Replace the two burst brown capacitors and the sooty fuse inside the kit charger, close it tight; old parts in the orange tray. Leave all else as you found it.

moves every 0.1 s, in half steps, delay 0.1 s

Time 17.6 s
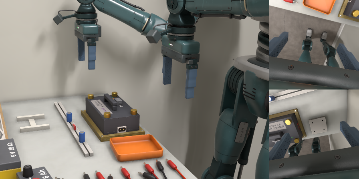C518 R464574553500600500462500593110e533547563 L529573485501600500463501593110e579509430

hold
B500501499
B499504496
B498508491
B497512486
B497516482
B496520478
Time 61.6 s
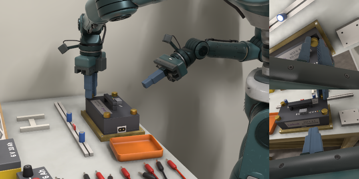C518 R510587542423547457451500587000e618567603 L469595533500600500519500598016e491516465

L498500499501392498500
L500500500501392498500
L500500500501392498500
L500500500501392498500
L500500500501392498500
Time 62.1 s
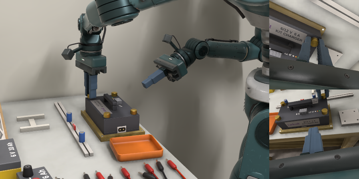C518 R510587542423547457451500587000e618567603 L469595533500600499429500570016e491518465

L501500498501392498500
L501500498501392498500
L501500498501394498500
L501500498501392498500
L500500500501392498500
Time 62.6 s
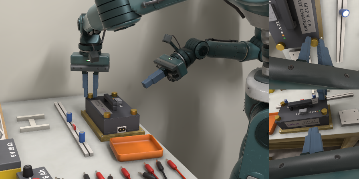C518 R510587542423547457451500587000e617567603 L469595533500600499402500481016e492521464

L500500500501392498500
L500500500503392500500
L501500498503392500500
L501500498501390498500
L500500500501390498500
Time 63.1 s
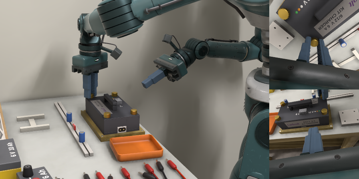C518 R510587542423547457451500587000e617567603 L469595532500600499462499407016e494524464

L502500501501392498500e504508498
L500500500501392498500
L500500500501394498500
L500500500500392500500
L500500500500392500500
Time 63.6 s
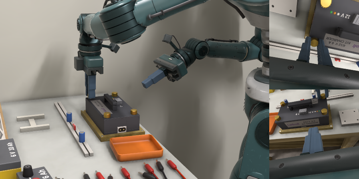C518 R510587542423547457451500587000e617567603 L469595532500600500556500417016e495528463

L500500503500392500500
L502500501501392498500
L499500502501392498500
L499500502501400498500
L499500502500436500500
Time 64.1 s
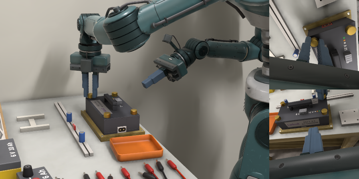C518 R510587542423547457451500587000e617567603 L469595532500600500600500498016e497532464

L499500502500474500500
hold
hold
L499494502
L499490502
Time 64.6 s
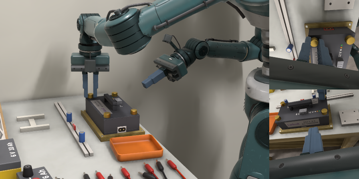C518 R510587542423547457451500587000e618567603 L469594532500600499600500510016e497532464

hold
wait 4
L501500498
hold
hold
hold
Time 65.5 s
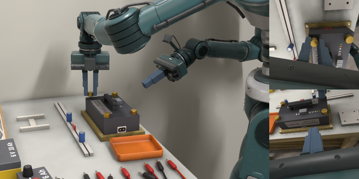C518 R510587542423547457451500587000e618567603 L469593532500600500600500510016e497532464

L500486500
L502474504500504500500
L507470514502524501500
L515476523500546500500
L523484541500558500500
L532494558500558500500
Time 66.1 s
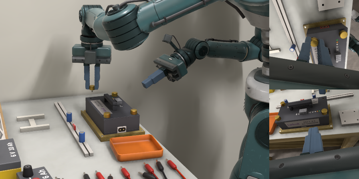C518 R510587542423547457451500587000e617567603 L471587536500600500599500488016e496529466

L539500572500558500500
L540502573499558502500
L534508562500558500500
L525516545502558501500
L515530526502558501500
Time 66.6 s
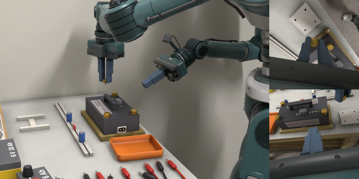C518 R510587542423547457451500587000e618567603 L480588553500600500579500439016e496529481

L508542515502558501500
L503542505500558500500
L500534503500554500500
L500520500500534500500
hold
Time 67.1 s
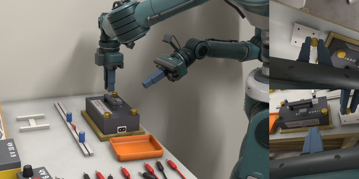C518 R510587542423547457451500587000e617567603 L481598556500600500539500408016e498530484

hold
hold
L500500500
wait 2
L500512500
L499524502
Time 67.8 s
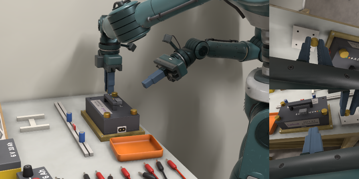C518 R510587542423547457451500587000e618567603 L481599556500600500538500407016e498530484

L499530502
L499526502
L499516502
hold
L500500500
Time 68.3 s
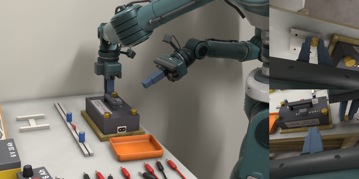C518 R510587542423547457451500587000e618567603 L481604556500600500538500407016e500532485

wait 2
L500504500
L500508500
L502512501
L500512500
L500510500
